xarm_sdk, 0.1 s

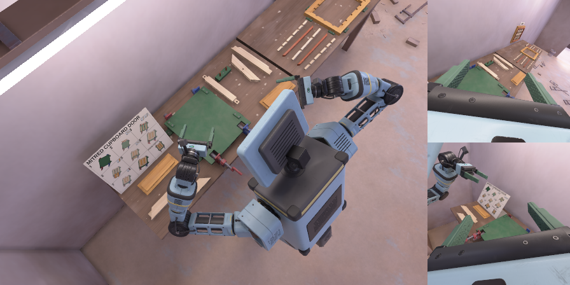R 331 -177 1358, 65 74 -19, 74 -55 39, 110. L 490 154 1303, 54 -81 -23, -82 -57 10, 110. Base. Camera 86 424 2360, 28 -24 -93, -71 -70 -3
right.set_servo_cartesian([330.8, -177.3, 1358.1, 116.3, -64.5, 114.6])
right.set_gripper_position(850)
left.set_servo_cartesian([489.9, 154.5, 1303.5, 157.3, -75.5, -33.2])
left.set_gripper_position(850)
base.move(0.0, 0.0, 0.0)

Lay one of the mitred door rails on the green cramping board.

right.set_servo_cartesian([329.9, -176.7, 1358.6, 116.1, -64.5, 114.8])
left.set_servo_cartesian([489.2, 155.1, 1303.9, 157.3, -75.5, -33.2])
base.move(22.6, -28.8, 2.5)
